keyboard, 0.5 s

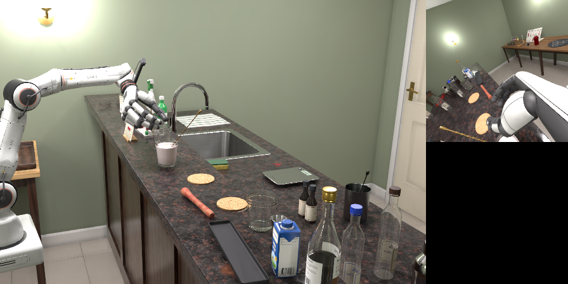R -194 445 1708, 80 54 -26, -37 9 -92, 37, tips 22 34 177, 33 93 178, 9 92 178, -14 57 94, -31 56 85. Base. Camera 647, 0 29 96, 100 -1 0

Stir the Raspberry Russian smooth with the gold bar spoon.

> x12 thumb 0 3 -1 middle 0 -4 0 ring 0 0 1
